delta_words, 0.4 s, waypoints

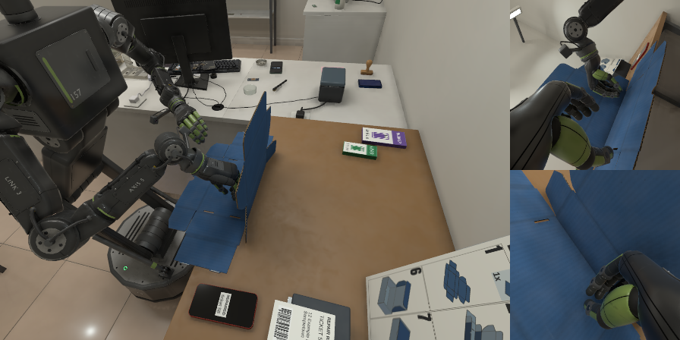R -109 565 468, 3 100 -2, 99 -3 16, 5, tips 16 38 123, 21 56 125, 4 59 125, -12 60 122, -28 62 109. L -218 537 674, 62 66 -43, -12 62 77, 54, tips 15 -13 125, 21 -82 126, 4 -83 125, -12 -84 121, -27 -85 109. Base. Camera 609, -4 72 69, 100 6 0

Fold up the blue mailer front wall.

R right 14 down 40 away 4 tipaway 0 open 6t499496502i500503500m500500500r500499500l500500500 L left 28 down 66 near 50 tipaway 0 open 3t500502500i500500499m500501500r500500500l500500500 B500500500
